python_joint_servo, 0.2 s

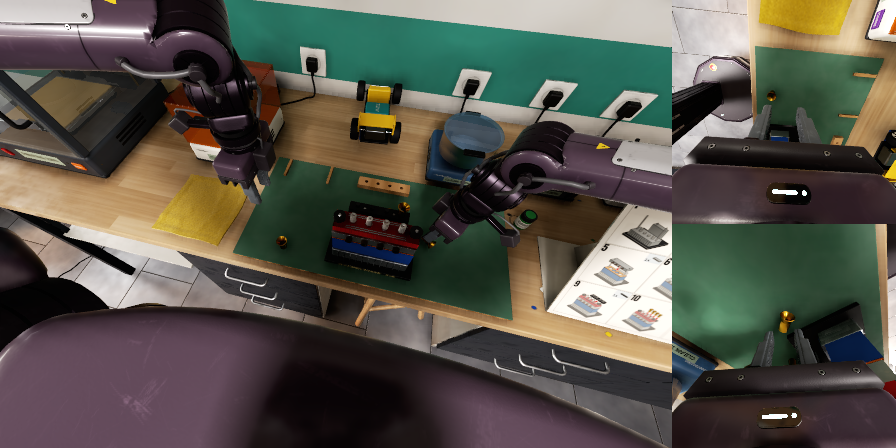R joints 101 42 -118 109 -56 1 93, 468 -126 819, 10 19 -98, -89 46 0, 29. L joints 132 55 -126 124 -77 18 64, 400 239 946, 0 0 -100, 100 0 0, 35. Torso joints 665. Base. Camera 121 17 1360, 50 13 -86, 24 -97 0
right.servo_j([1.771, 0.729, -2.057, 1.899, -0.970, 0.018, 1.622])
right.gripper.move(0.029)
left.servo_j([2.302, 0.957, -2.194, 2.167, -1.347, 0.322, 1.117])
left.gripper.move(0.035)
torso.move(0.665)
base.move(0.000, 0.000, 0.000)

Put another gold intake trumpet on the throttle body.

right.servo_j([1.741, 0.712, -2.063, 1.878, -0.950, 0.001, 1.614])
left.servo_j([2.302, 0.956, -2.194, 2.166, -1.347, 0.322, 1.117])
